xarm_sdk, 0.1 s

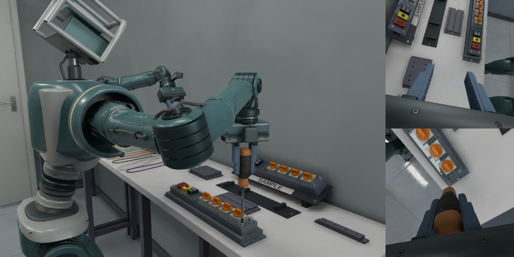R 323 -410 1046, 0 0 -100, 92 -40 0, 29. L 457 105 1122, 0 -66 -75, -100 1 0, 50. Base. Camera -197 -939 1288, 56 81 -18, 82 -57 -1
right.set_servo_cartesian([322.7, -409.8, 1045.8, -179.9, -0.2, 66.4])
right.set_gripper_position(222)
left.set_servo_cartesian([456.9, 105.4, 1121.7, 179.9, -41.5, -90.3])
left.set_gripper_position(390)
base.move(0.0, 0.0, 0.0)

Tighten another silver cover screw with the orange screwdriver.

right.set_servo_cartesian([322.7, -411.1, 1043.8, -180.4, -0.2, 37.4])
right.set_gripper_position(0)
left.set_servo_cartesian([457.1, 105.1, 1121.6, 179.9, -41.5, -90.2])
base.move(0.0, -0.1, 0.0)
